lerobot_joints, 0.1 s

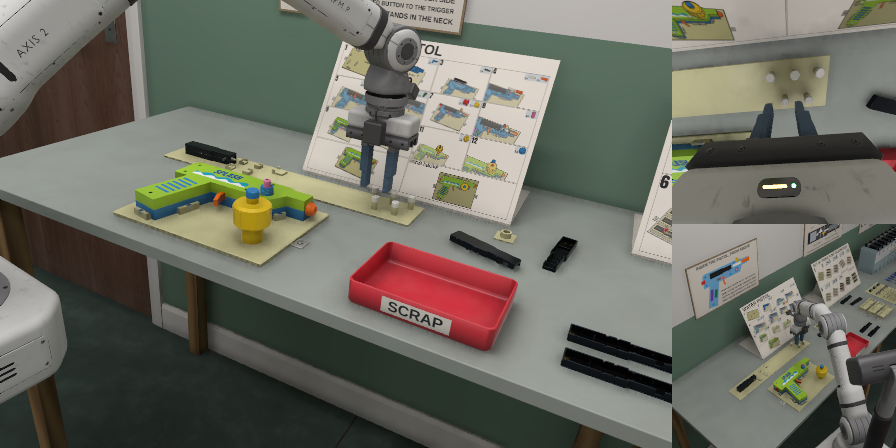R joints 24 43 75 0 62 -31, 649 -262 49, 0 0 -100, 12 -99 0, 31. Torso joints 384. Base. Camera -129 -692 397, 75 49 -44, 57 -82 8
{"j1.pos": 24.0, "j2.pos": 43.0, "j3.pos": 75.0, "j4.pos": -0.1, "j5.pos": 62.2, "j6.pos": -30.9, "grip.pos": 28, "t1.pos": 383.9, "forward.pos": 0.0, "left.pos": 0.0, "turn_left.pos": 0.0}

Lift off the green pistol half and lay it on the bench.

{"j1.pos": 22.9, "j2.pos": 37.6, "j3.pos": 79.4, "j4.pos": 0.0, "j5.pos": 63.2, "j6.pos": -19.8, "grip.pos": 64, "t1.pos": 383.9, "forward.pos": 0.1, "left.pos": 0.0, "turn_left.pos": 0.0}
